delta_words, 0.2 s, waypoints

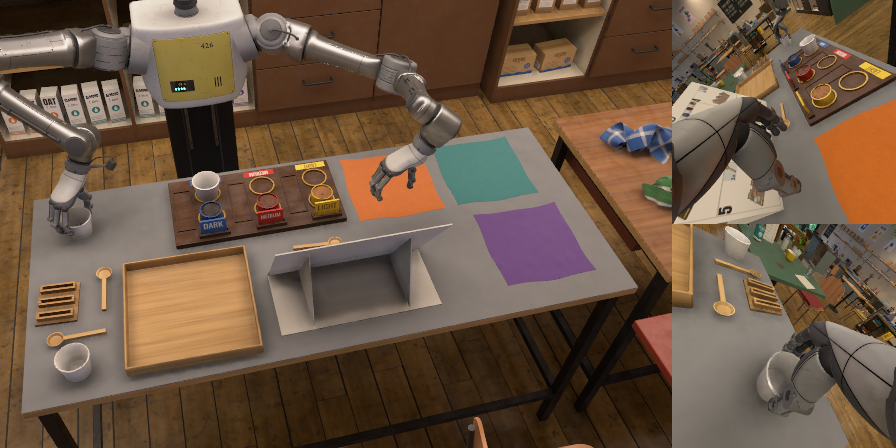R -653 1363 1227, 0 100 0, -50 0 -87, 63, tips 12 9 134, 25 87 135, 7 89 135, -11 84 131. L 197 1263 1288, 0 100 0, 94 0 34, 79, tips 11 -3 134, 25 -98 136, 7 -99 135, -11 -99 132. Base. Camera 2231, 3 74 67, 100 -3 0

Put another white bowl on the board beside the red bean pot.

R right 1 up 6 close 15t501524497i499485498m500493499r500497499 L right 0 open 1t500500500i500500500m500499500r500500500 B500500500
